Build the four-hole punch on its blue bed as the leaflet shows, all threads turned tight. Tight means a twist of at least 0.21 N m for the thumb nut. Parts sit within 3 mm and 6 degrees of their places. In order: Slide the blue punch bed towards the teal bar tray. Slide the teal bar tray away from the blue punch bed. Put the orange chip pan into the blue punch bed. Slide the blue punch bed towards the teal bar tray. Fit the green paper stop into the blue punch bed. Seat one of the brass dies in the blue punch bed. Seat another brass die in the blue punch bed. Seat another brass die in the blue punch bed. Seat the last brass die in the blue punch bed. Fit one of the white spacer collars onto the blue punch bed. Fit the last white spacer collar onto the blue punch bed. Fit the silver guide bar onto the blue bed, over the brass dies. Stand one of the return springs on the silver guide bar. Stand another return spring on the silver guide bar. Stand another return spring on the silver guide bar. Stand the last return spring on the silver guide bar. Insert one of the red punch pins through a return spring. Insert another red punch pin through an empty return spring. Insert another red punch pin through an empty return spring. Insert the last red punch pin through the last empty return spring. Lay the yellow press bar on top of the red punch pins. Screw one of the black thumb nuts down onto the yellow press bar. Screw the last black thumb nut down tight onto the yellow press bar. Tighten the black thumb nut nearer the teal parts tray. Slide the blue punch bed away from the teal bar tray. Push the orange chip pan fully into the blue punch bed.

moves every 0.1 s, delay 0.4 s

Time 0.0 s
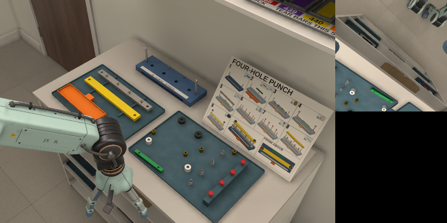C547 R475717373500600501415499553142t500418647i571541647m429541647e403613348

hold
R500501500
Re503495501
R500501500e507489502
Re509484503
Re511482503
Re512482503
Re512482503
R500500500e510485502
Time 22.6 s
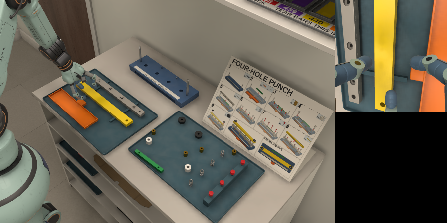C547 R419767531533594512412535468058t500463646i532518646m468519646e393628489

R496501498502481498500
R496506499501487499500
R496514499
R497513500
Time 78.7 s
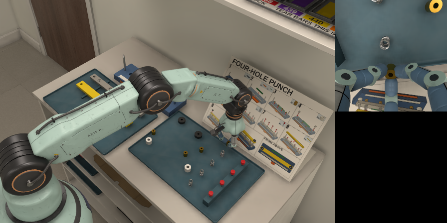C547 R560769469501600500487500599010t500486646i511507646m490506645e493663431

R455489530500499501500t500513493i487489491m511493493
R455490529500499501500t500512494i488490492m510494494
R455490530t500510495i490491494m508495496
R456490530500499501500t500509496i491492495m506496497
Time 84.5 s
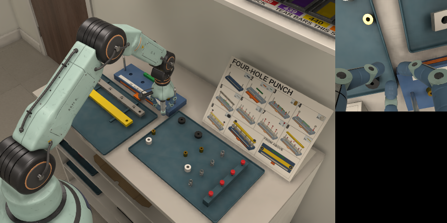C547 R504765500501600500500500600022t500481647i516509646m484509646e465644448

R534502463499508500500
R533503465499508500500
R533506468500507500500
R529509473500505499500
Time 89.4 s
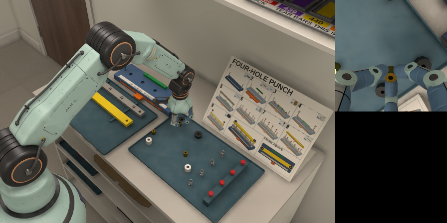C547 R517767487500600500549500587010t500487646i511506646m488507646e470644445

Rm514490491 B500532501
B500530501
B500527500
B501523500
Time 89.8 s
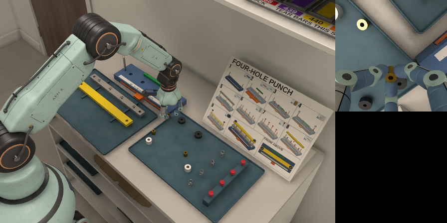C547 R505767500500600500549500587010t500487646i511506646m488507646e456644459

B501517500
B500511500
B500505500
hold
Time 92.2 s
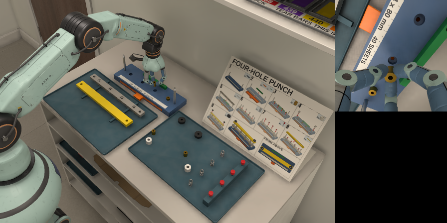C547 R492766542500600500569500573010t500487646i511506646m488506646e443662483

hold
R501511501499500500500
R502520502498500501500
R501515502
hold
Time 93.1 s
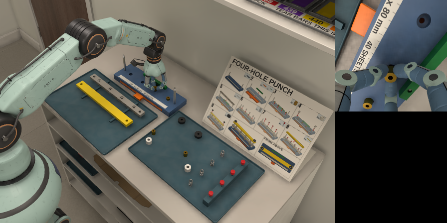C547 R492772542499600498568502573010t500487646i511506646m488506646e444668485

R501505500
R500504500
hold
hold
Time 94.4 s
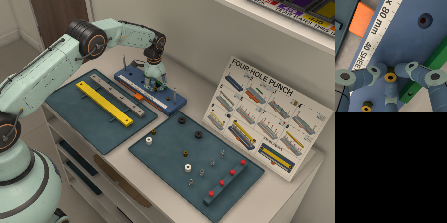C547 R492773542499600498568502573015t500484646i513507646m486508646e444668485

Ri501501500
Rt500499500m499501500
Ri501501500
hold
R500500500
R500494499
R500485496
R500484484i500500501
R501490468t500499501i501501501m500500501
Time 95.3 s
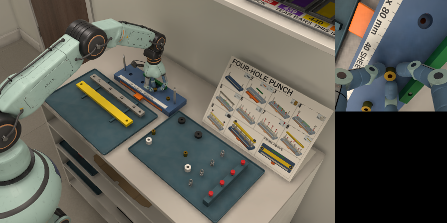C547 R492773542499600498568502573019t500483646i515508645m484509646e444668485

R504495456
R508497451m500500501
R511498450
R514498451
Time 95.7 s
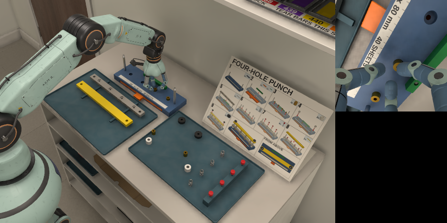C547 R492768537499600499568501573020t500482646i515509646m484509646e444662483

R518498452
R520498453
R521499453500500500500
R522500453
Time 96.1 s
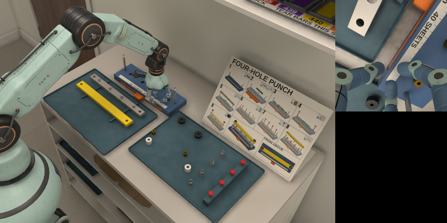C547 R498767513500600499568501573021t500481647i516509646m484509647e448648470

R523501453
R523501453
R523501454
R523502453
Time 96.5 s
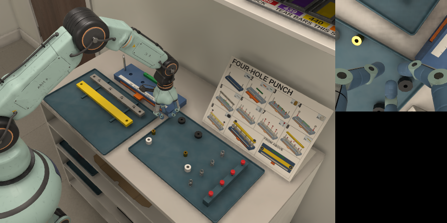C547 R506766495500600500568501573021t500481647i516509646m484509647e452645462

R522502456
R520503460500500499500
R514508471
R507513487
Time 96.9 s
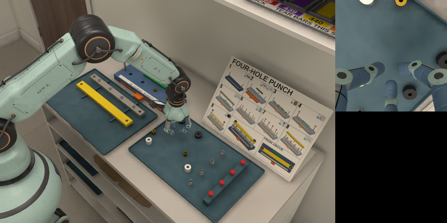C547 R516767474499600500568501573021t500481647i516509646m484509647e458644451

R503512496
hold
R500500500500500500500
hold
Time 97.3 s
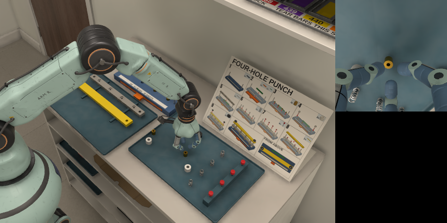C547 R524770460500600500568500573021t500481647i516509646m484509647e463646442

hold
R500505500
R500513499
R500516499
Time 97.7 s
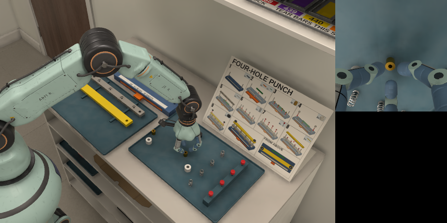C547 R524772459500600500568500573021t500481647i516509646m484509647e464648442

R500514499
R500509500
hold
hold
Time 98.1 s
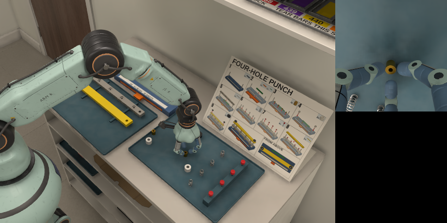C547 R524775459500600500568500573021t500481647i516509646m484509647e465650442

Rt500505500i496498501m505497500
hold
Rt500506500i496497500m505497500
Ri494497500m505497500
Rt500502499i497498499m503498499
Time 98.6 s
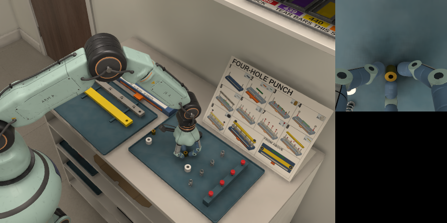C547 R524778459500600500568500573021t500481647i516509646m484509647e466653443

Rt500507496i491495495m509495494
Rt500512493i485492490m515491490
Rt500514493i483491489m518490489
hold
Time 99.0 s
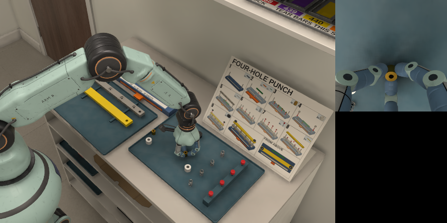C547 R524778459500600500568500573012t500486648i512507648m488507648e466653442

Rt500512494m518490489
Rm517490489
hold
hold
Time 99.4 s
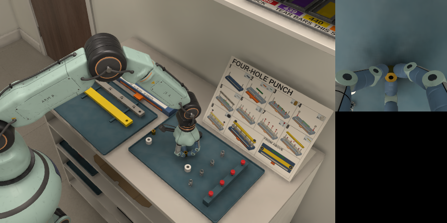C547 R524778459500600500568500573010t500487646i511506646m488507647e466653442

R499491502
R497482506
R489484519
R482490533
R478493543
R477494545
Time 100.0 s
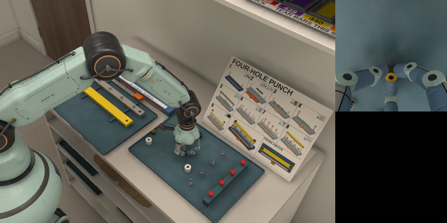C547 R524776459500600500568500573009t500487646i511506646m489507647e466652443

R475495545
R475495546
R476494546i484493491m517489489
R476494546
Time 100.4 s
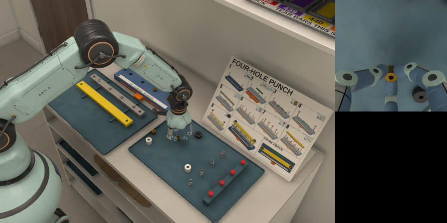C547 R514771477500600499568500573009t500487646i511506646m489507647e459646452

R476494545
R476495545
R476495545
R475496545
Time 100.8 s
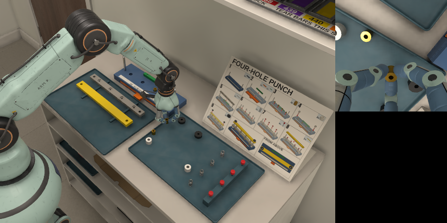C547 R503768497500600499568500573009t500487646i511506646m488506647e452645463

R476496545
R476496546
R475497547
R476497546
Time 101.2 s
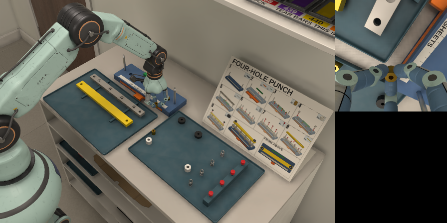C547 R492766517500600499568501573009t500487646i511506646m488506647e445646472

R475497546
R475497546
R475497546
R475496546
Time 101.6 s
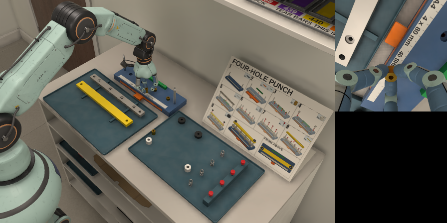C547 R481765538500600499568501573009t500487646i511506646m488506647e438651482

R478497542
R480500538
R487507525
R494513511
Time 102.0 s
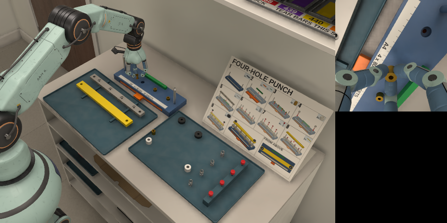C547 R469763558500600499568501573009t500487646i511506646m488506647e431661491

R498509503
R500503501
R500500500501501499500
hold
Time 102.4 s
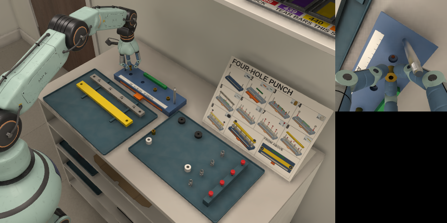C547 R463766569499600499568501573009t500487646i511506646m488506647e428672497

R500500500500500500500
hold
hold
R500509500500500499500
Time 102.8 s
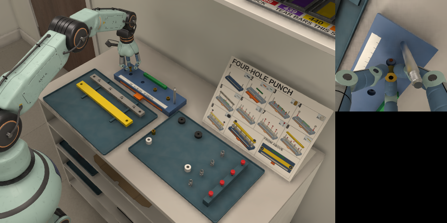C547 R463766569500600500569500573009t500487646i511506646m488506647e428672497

R499518500
R499514500500500499500
hold
R500500500
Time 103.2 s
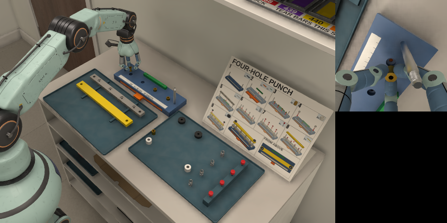C547 R463767570500600500569500573009t500487646i511506646m488506647e428672497

hold
hold
R500502500
R500505500
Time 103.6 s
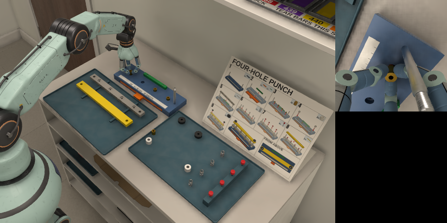C547 R463772570501600500569499573009t500487646i511506646m488506647e427674498

R500505500
hold
R500500500
hold
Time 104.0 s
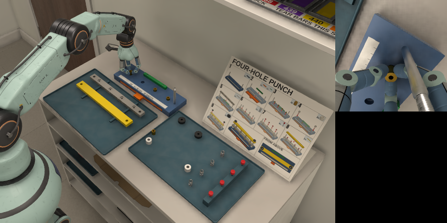C547 R463773570501600500569499573009t500487646i511506646m488506647e427675498

Rt499512494i484494491m518490488
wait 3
Rt499509495i487495493m515491491
Rt500504498i495498498m506497497
Rt500499500i501500500m499500500
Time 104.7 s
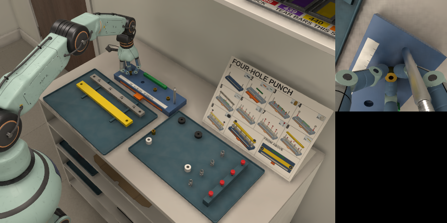C547 R463773570501600500569499573009t500488646i511507646m488506647e427675498

Rt500497500i503502500m498502500
Rt500495500i504502500m496502500
hold
Ri503502500
hold
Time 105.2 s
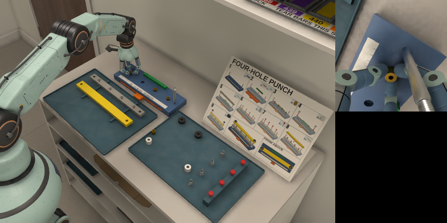C547 R463773570501600500569499573013t500486647i512507647m487507647e428675498

hold
hold
R501491498
R503483495
R508486482499497500500
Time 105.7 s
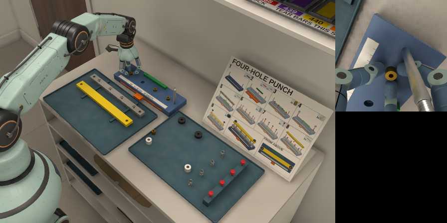C547 R463773570501600500569499573021t500482646i516509646m483509647e427675498

R514492468499494500500
R518496458500492501500
R518497454500491501500
R517498452499490500500
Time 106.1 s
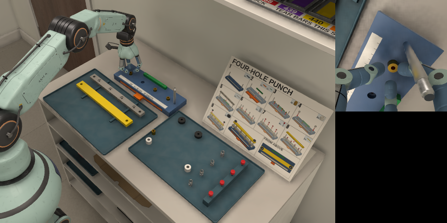C547 R465768566502600499567499574021t500482646i516510646m483509647e428669496

R516497452499491500500
R515498452499492501500
R515498451499492501500
R515499451500492500500
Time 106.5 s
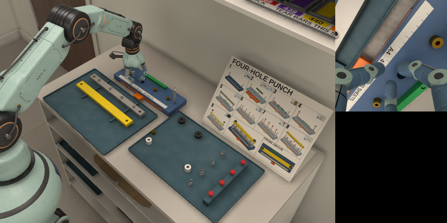C547 R473767546501600500557499582021t500482646i516510646m483509647e433654487

R515500452500492500500
R515501452499491501500
R516501452499491501500
R516501452499491500500
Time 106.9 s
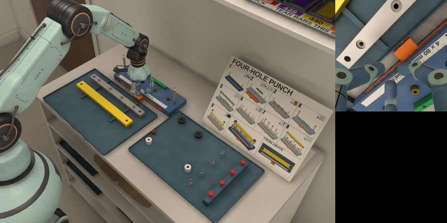C547 R479766528501600500547499588021t500482646i516510646m483509647e437646479

R515501453499491500500
R515502455499491500500
R513504461499492501500
R508509476
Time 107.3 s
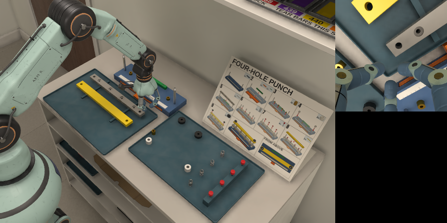C547 R486766504500600500533500594021t500482646i516510646m483509647e443638466

R503514490
R500510498
R500503500500500499500
hold
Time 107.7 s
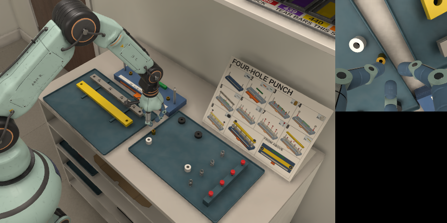C547 R492769488500600500523500597021t500482646i516510646m483509647e448637459

hold
R500508499
R499516498
R499517498
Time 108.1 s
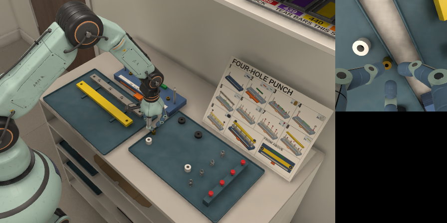C547 R492771487500600500523500597021t500482646i516510646m483509647e449638459

R499514498
R500507499
hold
hold
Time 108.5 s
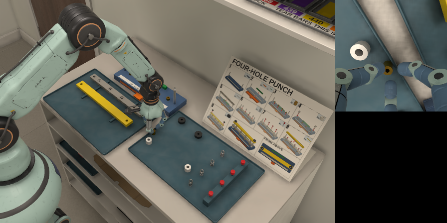C547 R492776486500600500523500597021t500482646i516510646m483509647e451642460

Rt500505500i496497500m506497499
hold
Rt500505500i496497500m505498500
Rt500499500i496497500m500500499
Ri496498500m500500499
